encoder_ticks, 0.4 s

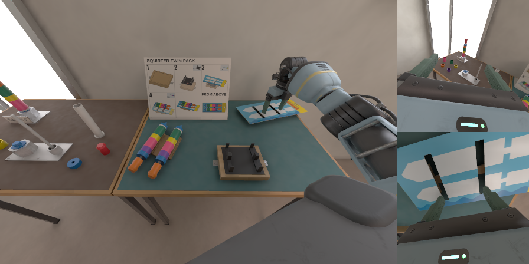R joints 106 50 -52 41 -116 98 -10, 591 -598 64, -1 0 -100, -8 -100 0, 90. L joints 14 62 71 144 -125 73 30, 401 495 394, 97 22 -7, 22 -97 -8, 110. Torso joints 324. Base. Head -22 45. Camera 215 -31 464, 65 -27 -71, -38 -93 0
3251,2621,1457,2511,726,3163,1933,90,2209,2748,2852,3682,630,2875,2386,110,324,0,0,2048,1794,2563

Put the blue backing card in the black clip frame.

3248,2620,1456,2511,726,3156,1932,90,2209,2748,2852,3682,630,2875,2386,110,324,0,0,2048,1794,2563
